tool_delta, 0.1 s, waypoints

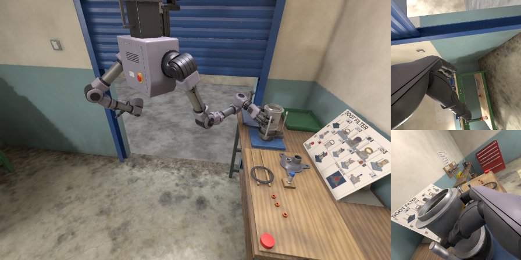R 462 518 961, 92 31 -23, -23 -4 -97, 95, tips 15 -11 123, 26 102 125, 5 96 127, -15 94 123, -38 94 107. L -617 654 1239, -78 49 -38, 51 16 -84, 96, tips 15 12 123, 26 -105 124, 5 -106 125, -16 -106 122, -40 -102 103. Base. Camera 1543, 1 54 84, 100 -1 0

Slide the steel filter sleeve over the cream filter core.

R491500503500499501485t504533504i504489502m498486499r496496500l501500500 L501500500 B500500500
